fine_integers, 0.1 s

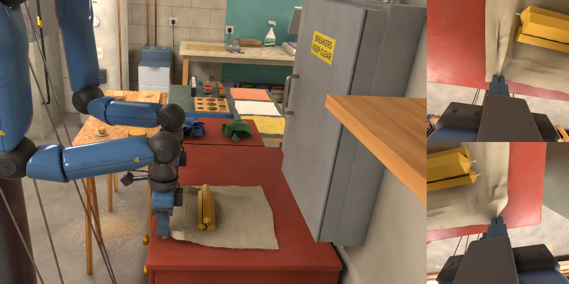R 368 -187 941, 0 0 -100, 0 -100 0, 2. L 373 24 939, 0 0 -100, 0 -100 0, 2. Base. Camera 417 -979 1530, 7 91 -40, 100 -5 6
36799,-18699,94126,-31367,-16,-10,232,37325,2387,93905,-31405,32,72,211,0,0,0

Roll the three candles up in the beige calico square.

37015,-18727,94900,-31376,-21,55,443,37637,2344,94979,-31396,25,84,40,-9,13,0
